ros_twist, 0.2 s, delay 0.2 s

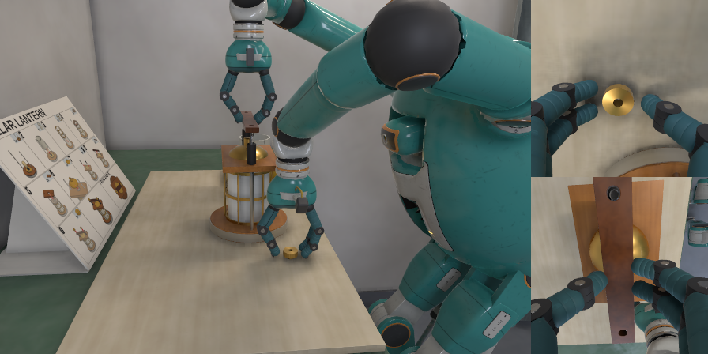R 485 -3 259, 0 -1 -100, -100 0 0, 21, tips 0 -19 145, 12 18 146, -12 18 146. L 419 146 32, 0 0 -100, 100 1 0, 38, tips 0 28 145, 12 -27 147, -12 -27 146. Base. Camera 549 830 403, -11 -94 -31, -99 11 1

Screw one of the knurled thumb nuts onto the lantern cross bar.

right_twist: {linear: {x: -0.001, y: -0.001, z: -0.010}, angular: {x: 0.00, y: 0.00, z: 0.00}}
right_gripper: {position: 0.006}
right_thumb: {thumb_x: 0.000, thumb_y: 0.000, thumb_z: 0.000}
right_index: {index_x: 0.000, index_y: 0.000, index_z: 0.000}
right_middle: {middle_x: 0.000, middle_y: 0.000, middle_z: 0.000}
left_twist: {linear: {x: 0.000, y: 0.000, z: 0.000}, angular: {x: 0.00, y: 0.00, z: 0.00}}
left_gripper: {position: 0.038}
left_thumb: {thumb_x: 0.000, thumb_y: 0.000, thumb_z: 0.000}
left_index: {index_x: 0.000, index_y: 0.000, index_z: 0.000}
left_middle: {middle_x: 0.000, middle_y: 0.000, middle_z: 0.000}
cmd_vel: {linear: {x: 0.000, y: 0.000}, angular: {z: 0.00}}
